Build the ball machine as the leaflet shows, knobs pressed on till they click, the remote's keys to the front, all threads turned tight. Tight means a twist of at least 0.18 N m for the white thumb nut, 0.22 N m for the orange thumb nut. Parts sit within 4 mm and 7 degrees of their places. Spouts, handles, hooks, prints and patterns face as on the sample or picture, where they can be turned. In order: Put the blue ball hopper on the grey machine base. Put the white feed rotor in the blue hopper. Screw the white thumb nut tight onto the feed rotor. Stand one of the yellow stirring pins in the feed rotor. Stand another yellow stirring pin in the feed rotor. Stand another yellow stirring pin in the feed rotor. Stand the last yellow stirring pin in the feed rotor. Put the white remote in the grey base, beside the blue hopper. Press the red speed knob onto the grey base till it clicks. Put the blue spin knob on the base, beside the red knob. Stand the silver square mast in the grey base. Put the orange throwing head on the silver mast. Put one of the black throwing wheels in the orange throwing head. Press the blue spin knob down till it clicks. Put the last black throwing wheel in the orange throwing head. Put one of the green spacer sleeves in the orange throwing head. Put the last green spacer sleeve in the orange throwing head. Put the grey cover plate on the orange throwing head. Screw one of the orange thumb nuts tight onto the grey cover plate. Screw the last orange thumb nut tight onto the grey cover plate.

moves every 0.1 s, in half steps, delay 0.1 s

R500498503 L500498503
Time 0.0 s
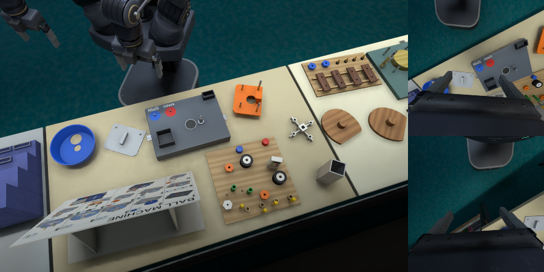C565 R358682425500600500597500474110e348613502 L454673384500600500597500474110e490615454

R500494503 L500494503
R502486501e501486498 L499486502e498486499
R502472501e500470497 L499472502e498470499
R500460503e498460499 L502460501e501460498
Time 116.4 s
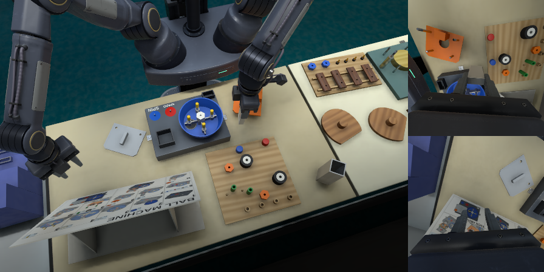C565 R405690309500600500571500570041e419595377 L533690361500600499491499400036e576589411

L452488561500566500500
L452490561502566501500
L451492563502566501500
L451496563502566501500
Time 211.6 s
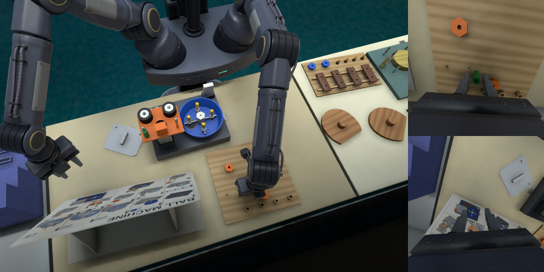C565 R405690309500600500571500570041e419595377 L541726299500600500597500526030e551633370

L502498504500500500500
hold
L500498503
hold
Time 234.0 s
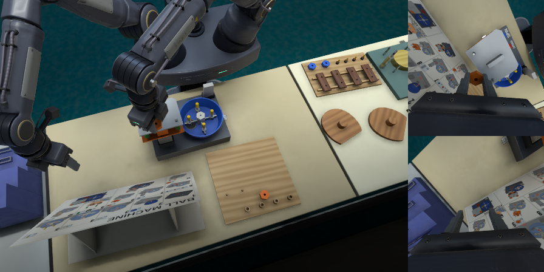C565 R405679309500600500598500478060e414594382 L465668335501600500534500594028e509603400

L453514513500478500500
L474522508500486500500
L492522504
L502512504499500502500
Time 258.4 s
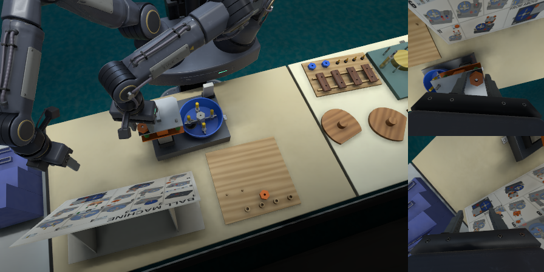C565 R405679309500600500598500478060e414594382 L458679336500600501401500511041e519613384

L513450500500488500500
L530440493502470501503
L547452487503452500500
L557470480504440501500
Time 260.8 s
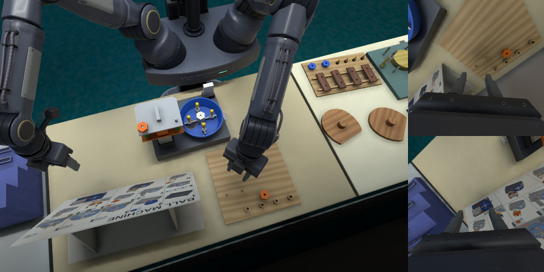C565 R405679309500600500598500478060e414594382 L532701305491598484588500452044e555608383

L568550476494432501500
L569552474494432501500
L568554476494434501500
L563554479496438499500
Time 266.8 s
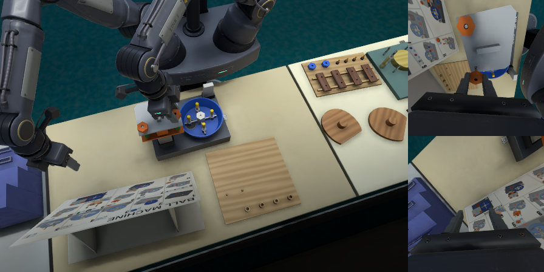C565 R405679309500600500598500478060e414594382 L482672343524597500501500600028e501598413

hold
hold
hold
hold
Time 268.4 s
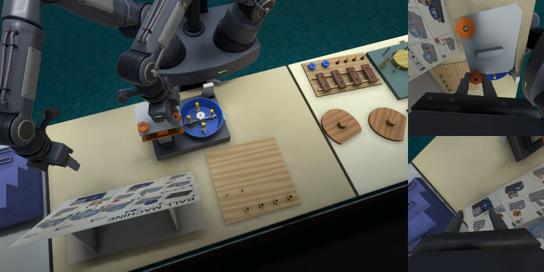C565 R405679309500600500598500478060e414594382 L482675343525597499501501600028e500600412

L500480503
L503478502
hold
hold
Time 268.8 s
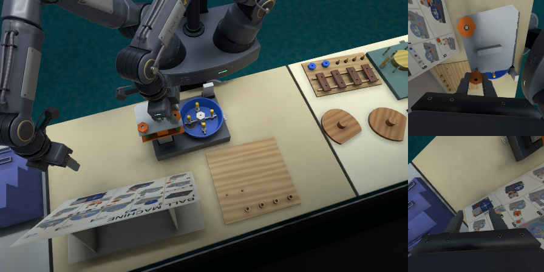C565 R405679309500600500598500478060e414594382 L482672343525597499501500600028e501599413

L500498503
hold
hold
hold
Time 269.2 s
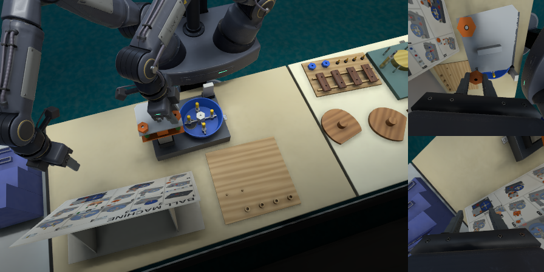C565 R405679309500600500598500478060e414594382 L482672343525597499501500600028e501599413

hold
hold
hold
hold
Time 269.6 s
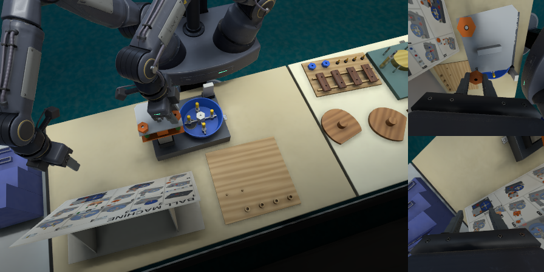C565 R405679309500600500598500478060e414594382 L482672343525597499501500600028e501599413

L500506503
L500514503
L500520503
L503520502
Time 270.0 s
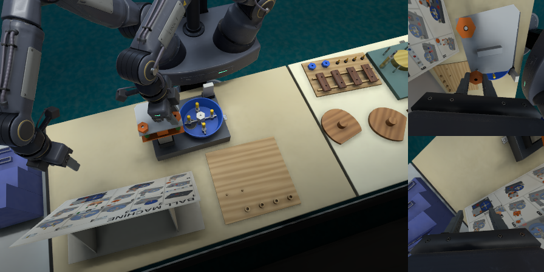C565 R405679309500600500598500478060e414594382 L482675343525597499501500600028e500599412

L503512502
hold
hold
hold
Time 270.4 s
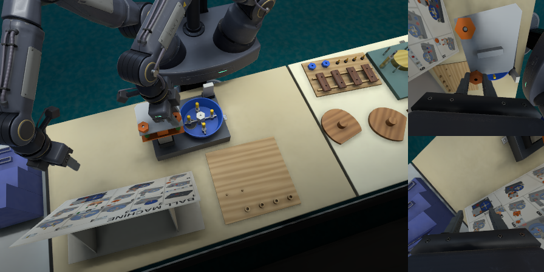C565 R405679309500600500598500478060e414594382 L482675343525597499501500600028e500600412

L500494503
L500480503
L500478503500500500500
L502486504
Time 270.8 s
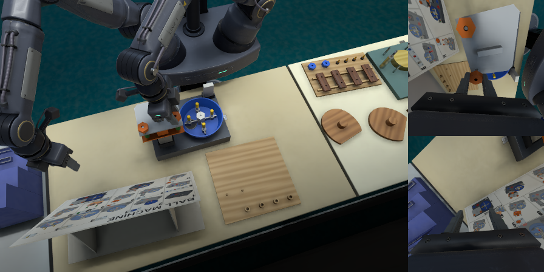C565 R405679309500600500598500478060e414594382 L482672343525597500501500600028e501599412

hold
hold
hold
hold
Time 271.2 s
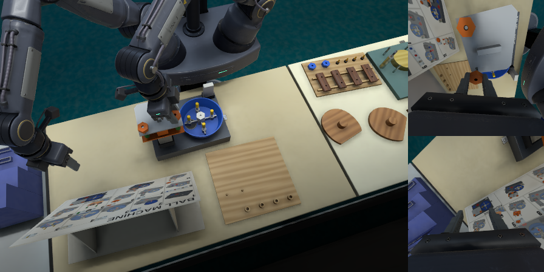C565 R405679309500600500598500478060e414594382 L482672343525597500501500600028e501599412

hold
hold
hold
L500508500
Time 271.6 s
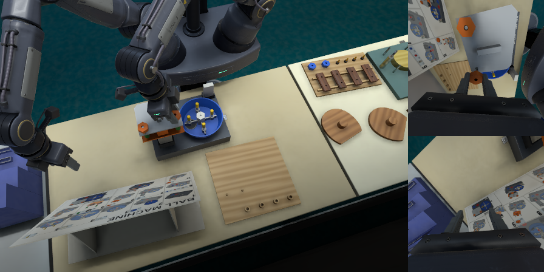C565 R405679309500600500598500478060e414594382 L482672343525597500501500600028e501599412

L500516500
L500520500
L502518501
L500512503
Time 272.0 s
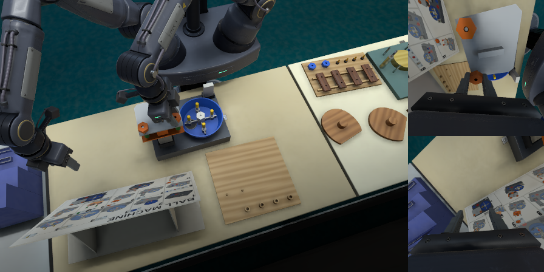C565 R405679309500600500598500478060e414594382 L482675342525597499501500600028e500600412

hold
hold
hold
L500494503
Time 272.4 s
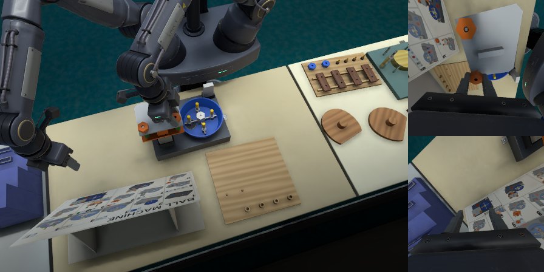C565 R405679309500600500598500478060e414594382 L482675342526597500501500600028e500600412

L500480503
L502478501
hold
hold
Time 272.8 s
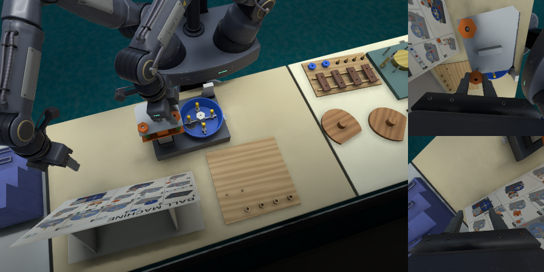C565 R405679309500600500598500478060e414594382 L482672342525597500501500600028e501599412

L502498504
hold
hold
hold
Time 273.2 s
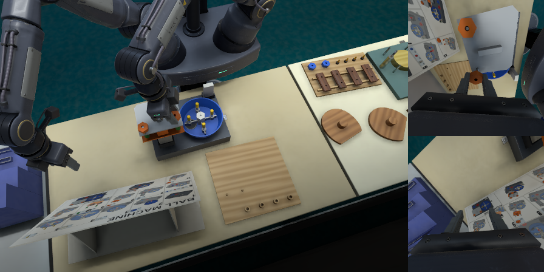C565 R405679309500600500598500478060e414594382 L482672342525597500501500600028e501599412

hold
hold
hold
hold
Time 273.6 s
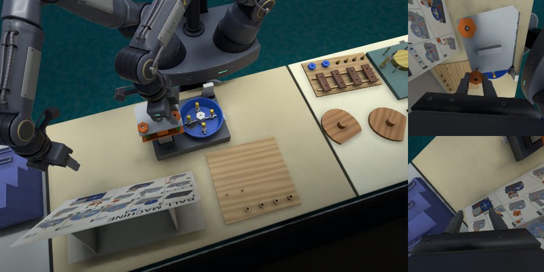C565 R405679309500600500598500478060e414594382 L482672342525597500501500600028e501599412

L502504507
L503508510
L502510507
L502512504
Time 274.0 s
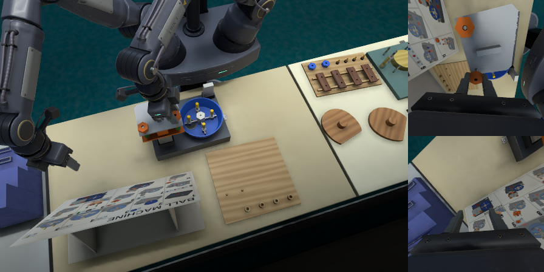C565 R405679309500600500598500478060e414594382 L482673343525597499501500600028e501599413

L502514504
L500514503
hold
L502502501
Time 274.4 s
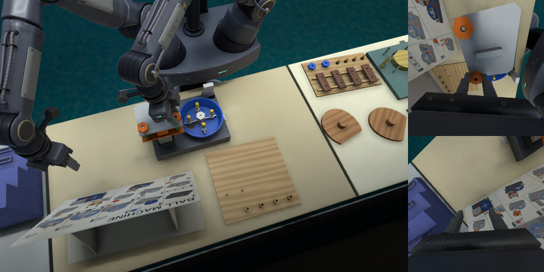C565 R405679309500600500598500478060e414594382 L482676343525597500501500600028e500600412

hold
hold
L502504504500500500507
L500510503500508500500
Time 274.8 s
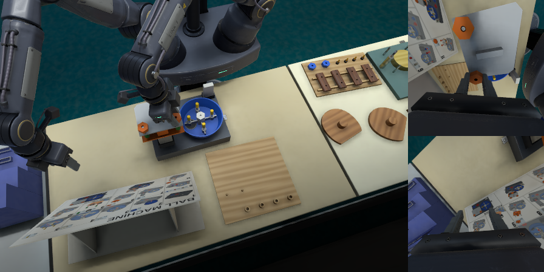C565 R405679309500600500598500478060e414594382 L482677343525597500501500600028e500600412

L500508503498548499500e501490516
L502502501498588499500e517470527
L503502502500608497500
L502502501500612497500
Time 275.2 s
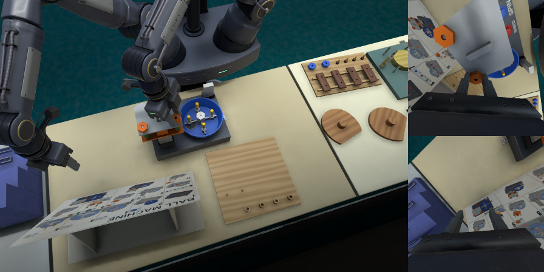C565 R405679309500600500598500478060e414594382 L482678343521597487553500585028e504594416

L502502501498612499500
L502502501498612499500
L502502501500616500500
L500502503500612500500
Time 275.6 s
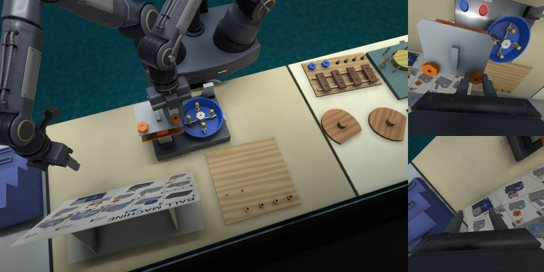C565 R405679309500600500598500478060e414594382 L482678343504597475598500518029e519586416

L500502503500614500500
L500502503500616500500
L500502503500614500500
L499502504500614500500
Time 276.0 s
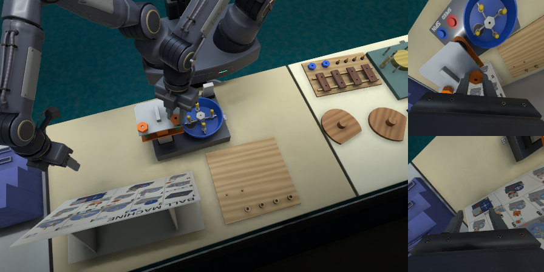C565 R405679309500600500598500478060e414594382 L482678343484597481578500438029e536585408

L499502504500612500500
L499502504500612500500
L502502504502612501500
L502502504502616501500
